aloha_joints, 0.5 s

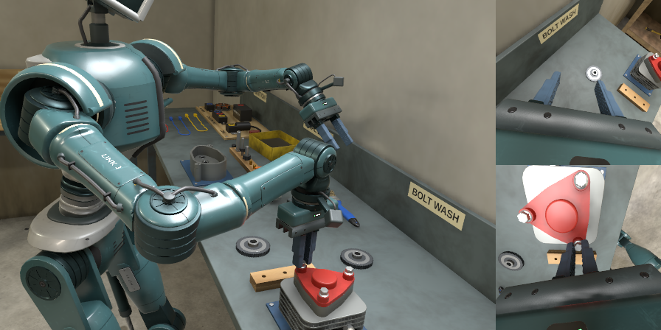R joints 71 33 -73 92 -105 97 101, 492 -148 127, -1 0 -100, -71 -70 0, 12. L joints 67 60 -60 110 -110 60 17, 556 216 249, 61 -36 -71, -51 -86 -1, 60. Torso joints 459. Base. Camera 494 -891 606, -14 92 -37, 98 17 5
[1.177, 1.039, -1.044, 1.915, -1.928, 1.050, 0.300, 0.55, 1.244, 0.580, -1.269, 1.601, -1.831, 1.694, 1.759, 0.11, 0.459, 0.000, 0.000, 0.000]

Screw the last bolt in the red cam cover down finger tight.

[1.177, 1.039, -1.044, 1.916, -1.928, 1.050, 0.301, 0.55, 1.245, 0.580, -1.268, 1.601, -1.830, 1.696, 1.768, 0.27, 0.459, 0.000, 0.000, 0.000]
